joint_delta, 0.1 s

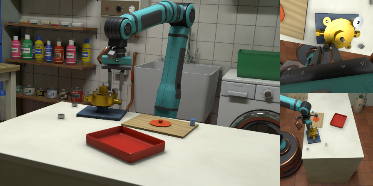R joints -1 -17 119 0 77 144, 481 9 102, 0 0 -100, 61 -80 0, 31. Camera 1495 763 351, -83 -52 -21, -54 84 6

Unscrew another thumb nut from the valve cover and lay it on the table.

R501501499502502726500
